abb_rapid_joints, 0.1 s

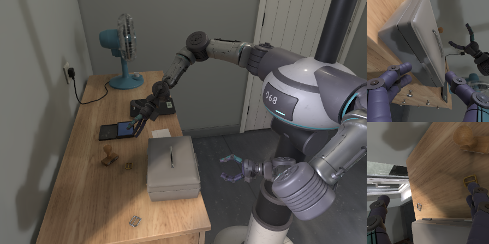R joints 100 66 46 93 159 -1 -88, 446 -288 146, 76 32 -56, -32 -57 -76, 83, tips 0 -48 96, 8 47 97, -8 47 97. L joints 71 12 38 125 -39 85 98, 234 -37 103, 70 -67 -26, -5 -41 91, 35, tips 0 24 96, 8 -22 97, -8 -22 97. Torso joints 383. Camera 586 413 642, -36 -75 -55, -90 43 0
T_ROB_R: MoveAbsJ [99.9,65.7,46.5,92.6,158.5,-1.5,-88.2], vmax, fine, tool0;
T_ROB_R: g_MoveTo 83.2;
T_ROB_R: Set_thumb [0.0,-47.8,96.2];
T_ROB_R: Set_index [7.6,46.9,97.0];
T_ROB_R: Set_middle [-7.6,46.9,97.0];
T_ROB_L: MoveAbsJ [71.3,11.5,37.9,125.0,-38.6,85.4,98.1], vmax, fine, tool0;
T_ROB_L: g_MoveTo 35.1;
T_ROB_L: Set_thumb [0.0,24.2,96.2];
T_ROB_L: Set_index [7.6,-22.2,96.8];
T_ROB_L: Set_middle [-7.6,-22.2,96.8];
Set_torso [382.9];

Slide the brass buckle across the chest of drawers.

T_ROB_R: MoveAbsJ [93.0,55.1,50.1,78.2,164.0,4.4,-80.3], vmax, fine, tool0;
T_ROB_R: Set_thumb [0.0,-47.8,96.1];
T_ROB_R: Set_index [7.6,47.0,96.9];
T_ROB_R: Set_middle [-7.6,46.9,96.9];
T_ROB_L: MoveAbsJ [66.5,10.5,40.5,120.6,-37.6,83.3,103.9], vmax, fine, tool0;
T_ROB_L: g_MoveTo 26.0;
T_ROB_L: Set_thumb [0.0,19.2,96.2];
T_ROB_L: Set_index [7.6,-17.2,96.8];
T_ROB_L: Set_middle [-7.6,-17.2,96.8];
